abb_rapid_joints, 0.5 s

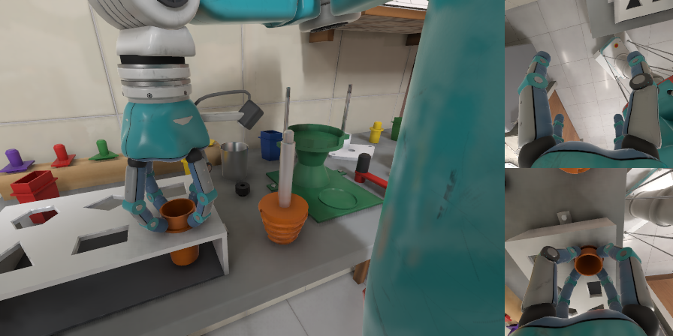R joints 71 64 -73 134 81 -83 -8, 324 -213 81, 0 0 -100, -6 100 0, 35, tips 0 -25 123, 24 0 123, 0 24 123, -24 0 123. L joints 99 50 -55 104 -69 108 -10, 395 140 329, 0 0 -100, 0 -100 0, 126, tips 0 73 123, 73 0 123, 0 -73 123, -73 0 123. Torso joints 396. Base. Head -56 25. Camera 128 -76 240, 50 -75 -43, -83 -56 0
T_ROB_R: MoveAbsJ [70.8,63.6,-73.1,134.4,81.3,-83.5,-7.7], vmax, fine, tool0;
T_ROB_R: g_MoveTo 35.5;
T_ROB_R: Set_thumb [0.0,-24.8,123.0];
T_ROB_R: Set_index [24.0,0.0,122.7];
T_ROB_R: Set_middle [0.0,24.1,122.7];
T_ROB_R: Set_ring [-24.5,0.0,122.7];
T_ROB_L: MoveAbsJ [98.5,50.1,-54.9,103.9,-69.4,108.4,-9.5], vmax, fine, tool0;
T_ROB_L: g_MoveTo 126.1;
T_ROB_L: Set_thumb [0.0,72.7,123.1];
T_ROB_L: Set_index [72.8,0.0,123.1];
T_ROB_L: Set_middle [0.0,-72.8,123.1];
T_ROB_L: Set_ring [-72.8,0.0,123.1];
Set_torso [395.7];
Set_base [0.0,0.0,0.0];
Set_head [-56.1,25.2];

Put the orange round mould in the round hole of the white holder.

T_ROB_R: MoveAbsJ [70.5,63.6,-73.3,134.3,81.0,-83.3,-7.7], vmax, fine, tool0;
T_ROB_R: g_MoveTo 49.5;
T_ROB_R: Set_thumb [0.0,-31.8,123.0];
T_ROB_R: Set_index [32.2,0.0,122.8];
T_ROB_R: Set_middle [0.0,31.6,122.9];
T_ROB_R: Set_ring [-32.0,0.0,122.9];
T_ROB_L: MoveAbsJ [98.6,50.1,-54.9,103.9,-69.4,108.4,-9.5], vmax, fine, tool0;
